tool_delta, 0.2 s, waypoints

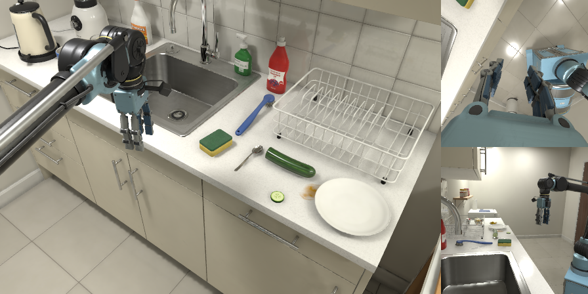R -214 610 737, -1 100 0, -22 0 -98, 56. Camera 793, 0 66 75, 100 0 0

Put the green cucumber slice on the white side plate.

R558497511500501510500
